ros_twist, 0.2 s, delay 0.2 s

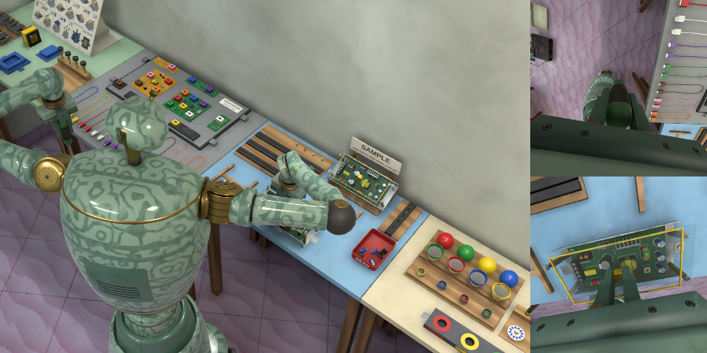R 332 -386 76, 2 1 -100, -47 -88 -2, 13. L 338 357 257, 0 -1 -100, 78 -62 1, 29. Base. Camera -897 -521 1602, 66 11 -75, 20 -98 2

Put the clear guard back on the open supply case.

right_twist: {linear: {x: -0.003, y: -0.001, z: -0.005}, angular: {x: 0.00, y: 0.00, z: -0.04}}
right_gripper: {position: 0.009}
left_twist: {linear: {x: 0.000, y: 0.000, z: 0.000}, angular: {x: 0.00, y: 0.00, z: 0.00}}
left_gripper: {position: 0.019}
cmd_vel: {linear: {x: 0.000, y: 0.000}, angular: {z: 0.00}}
